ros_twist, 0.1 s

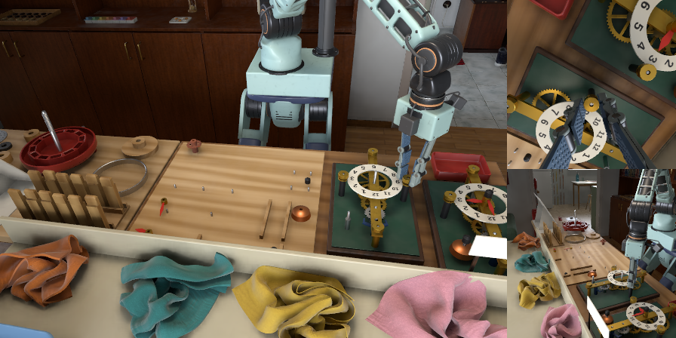R 490 365 104, 0 0 -100, 70 71 0, 24. Base. Camera 1243 196 681, -77 -20 -61, -21 98 -6

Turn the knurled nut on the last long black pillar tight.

twist: {linear: {x: 0.000, y: 0.000, z: 0.000}, angular: {x: 0.01, y: 0.00, z: -2.22}}
gripper: {position: 0.013}
cmd_vel: {linear: {x: 0.000, y: 0.000}, angular: {z: 0.00}}
